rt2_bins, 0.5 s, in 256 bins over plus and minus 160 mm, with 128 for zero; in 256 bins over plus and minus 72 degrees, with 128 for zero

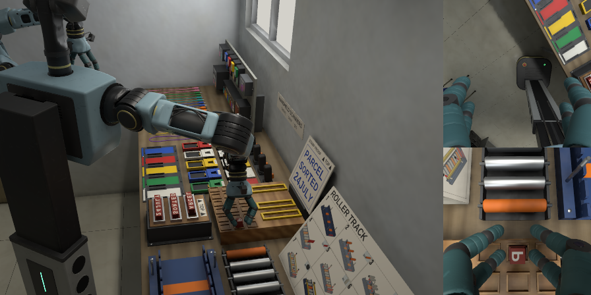R 235 -493 37, -37 -26 -89, -58 81 1, 31, tips 19 -24 131, 19 24 131, -19 23 131, -19 -23 131. L 352 212 394, 0 0 -100, 0 -100 0, 112, tips 19 66 131, 19 -66 131, -19 -66 131, -19 66 131. Base. Camera -768 -871 911, 79 36 -49, 42 -91 2

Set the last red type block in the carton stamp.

0 128 128 128 128 128 128 204 128 132 128 128 125 128 128 124 128 128 132 128 128 128 128 128 128 128 0 128 128 128 128 128 128 128 128 128 128 128 128 128 128 128
